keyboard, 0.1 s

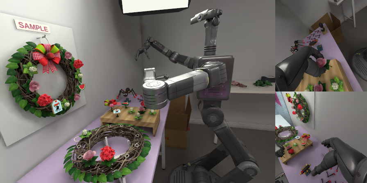R 47 28 1247, 7 88 -48, -99 0 -14, 96, tips 15 -12 123, 21 106 124, 4 106 125, -13 107 122, -28 104 102. L 99 307 885, -1 100 0, -17 0 -99, 20, tips 14 -27 124, 24 -63 126, 6 -60 125, -10 -41 61, -22 -40 56. Base. Camera 404, -2 27 96, 100 7 0

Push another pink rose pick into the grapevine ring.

L> a3 r19 s8 q1 x15 little 1 -1 -1
